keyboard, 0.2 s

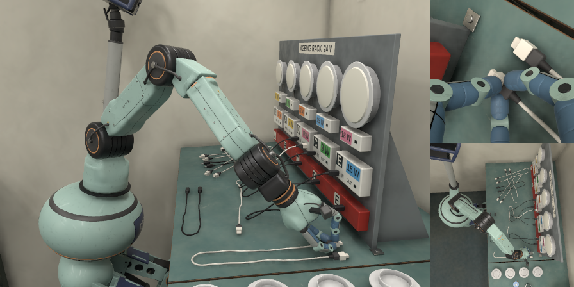R 245 434 650, 67 74 1, -74 67 -2, 8, tips 0 -9 142, 12 4 144, -13 4 143. Base. Camera 1252, -1 29 96, 100 4 0

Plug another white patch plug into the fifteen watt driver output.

> f2 x8 thumb 0 2 -1 index -3 -2 -2 middle 3 -1 -2
